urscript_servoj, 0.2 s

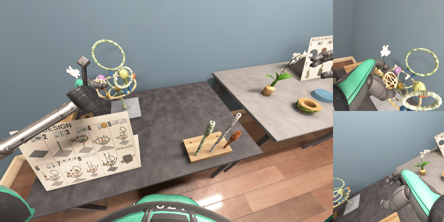R joints 10 43 47 119 85 -91 47, 408 -380 485, 29 79 -54, 94 -34 0, 53, tips 15 13 124, 24 81 125, 7 81 125, -10 40 66, -21 39 59. L joints 22 60 -30 127 -2 -84 144, 535 323 322, 84 -13 -53, -18 -98 -4, 50, tips 15 -14 124, 24 -78 125, 6 -80 125, -10 -43 56, -22 -42 51. Torso joints 306. Base. Head 3 45. Camera 109 4 639, 66 3 -75, 4 -100 0
servoj([0.1766, 0.7424, 0.8126, 2.0734, 1.4776, -1.5842, 0.8260]) # right
rq_move(114) # right
set_thumb([0.015, 0.013, 0.124]) # right
set_index([0.024, 0.081, 0.125]) # right
set_middle([0.007, 0.081, 0.125]) # right
set_ring([-0.010, 0.040, 0.066]) # right
set_little([-0.021, 0.039, 0.059]) # right
servoj([0.3894, 1.0558, -0.5254, 2.2111, -0.0425, -1.4585, 2.5206]) # left
rq_move(123) # left
set_thumb([0.015, -0.014, 0.124]) # left
set_index([0.024, -0.078, 0.125]) # left
set_middle([0.006, -0.080, 0.125]) # left
set_ring([-0.010, -0.043, 0.056]) # left
set_little([-0.022, -0.042, 0.051]) # left
set_torso([0.306])
set_base([0.000, 0.000, 0.0000])
set_head([0.0441, 0.7841])

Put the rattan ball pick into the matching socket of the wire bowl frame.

rq_move(113) # right
set_middle([0.007, 0.082, 0.125]) # right
servoj([0.3895, 1.0479, -0.5304, 2.1969, -0.0441, -1.4515, 2.5163]) # left
rq_move(163) # left
set_thumb([0.016, -0.038, 0.120]) # left
set_index([0.023, -0.067, 0.124]) # left
set_middle([0.006, -0.067, 0.122]) # left
set_little([-0.021, -0.041, 0.052]) # left
set_head([0.0448, 0.7819])
